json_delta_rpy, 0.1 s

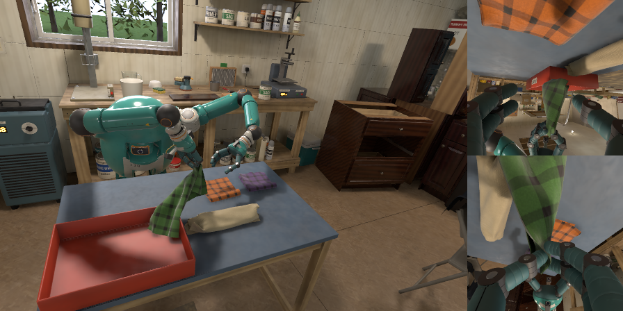R 526 143 204, -15 45 -88, -89 -46 -8, 0, tips 0 -6 143, 12 6 145, -12 7 145. L 453 280 132, 34 -81 -48, 92 39 1, 68, tips 0 43 145, 12 -42 147, -12 -42 147. Base. Camera 1330 -113 689, -79 40 -46, 40 91 11

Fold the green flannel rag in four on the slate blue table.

{"right": {"position": {"x": -3.0, "y": 6.1, "z": -1.0}, "rotation": {"roll": -0.6, "pitch": 0.2, "yaw": 0.0}}}
